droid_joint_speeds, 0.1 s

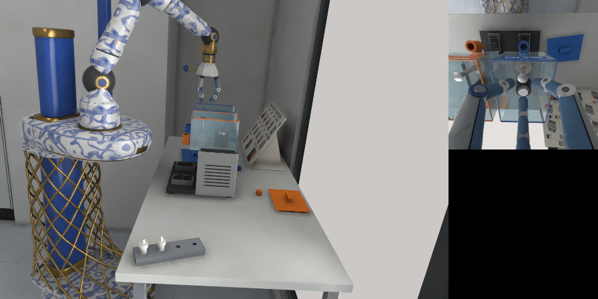R joints -57 18 1 102 -2 61 -31, 295 363 1071, 1 -3 -100, 1 100 -3, 33, tips 0 -25 147, 22 12 146, -21 12 146. Torso joints 582. Base. Camera 1026 -928 1349, -41 85 -32, 89 46 9

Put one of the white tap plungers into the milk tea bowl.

[0.08, -0.10, -0.01, 0.11, 0.00, -0.01, -0.14, 0.67, 0.000, -0.055, 0.000, 0.050, 0.029, 0.005, -0.049, 0.030, 0.005, 0.000, 0.000, 0.000, 0.00]
